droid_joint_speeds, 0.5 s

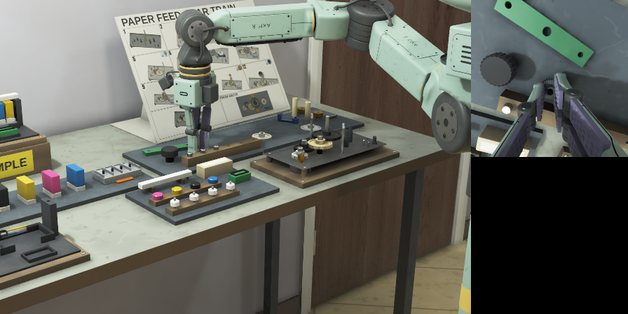R joints 22 108 -93 88 -72 88 46, 737 217 34, -1 0 -100, 34 -94 0, 11. Torso joints 553. Base. Camera -505 1156 570, 72 -61 -34, -64 -77 1

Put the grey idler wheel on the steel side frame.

[0.21, 0.16, 0.29, 0.11, 0.16, 0.23, 0.00, 1.00, -0.005, 0.000, 0.000, 0.000]
